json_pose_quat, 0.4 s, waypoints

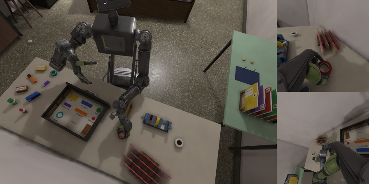R 413 -60 353, 8 99 -15, 91 -13 -38, 96, tips 15 -12 123, 21 106 124, 4 106 125, -13 107 122, -28 104 102. L 696 142 40, 58 -26 -77, -41 -91 0, 34, tips 15 -13 124, 15 -80 125, 6 -44 69, -10 -40 61, -21 -40 55. Base. Camera 810 214 1024, -42 1 -91, -10 99 5
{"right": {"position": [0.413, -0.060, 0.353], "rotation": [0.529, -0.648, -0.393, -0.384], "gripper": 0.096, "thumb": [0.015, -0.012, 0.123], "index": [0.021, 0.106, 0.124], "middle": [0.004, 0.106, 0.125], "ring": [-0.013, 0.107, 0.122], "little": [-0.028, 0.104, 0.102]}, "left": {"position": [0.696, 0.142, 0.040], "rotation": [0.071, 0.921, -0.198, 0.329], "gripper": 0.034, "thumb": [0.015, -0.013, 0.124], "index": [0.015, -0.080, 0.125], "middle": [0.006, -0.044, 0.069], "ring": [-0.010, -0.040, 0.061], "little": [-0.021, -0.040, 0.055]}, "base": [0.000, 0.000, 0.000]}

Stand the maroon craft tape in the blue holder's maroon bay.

{"right": {"rotation": [0.528, -0.648, -0.393, -0.383]}, "left": {"position": [0.687, 0.153, 0.092], "rotation": [0.028, 0.922, -0.253, 0.292], "gripper": 0.019, "thumb": [0.016, -0.032, 0.121], "index": [0.017, -0.061, 0.122], "middle": [0.006, -0.044, 0.065], "ring": [-0.010, -0.041, 0.058], "little": [-0.021, -0.040, 0.052]}}
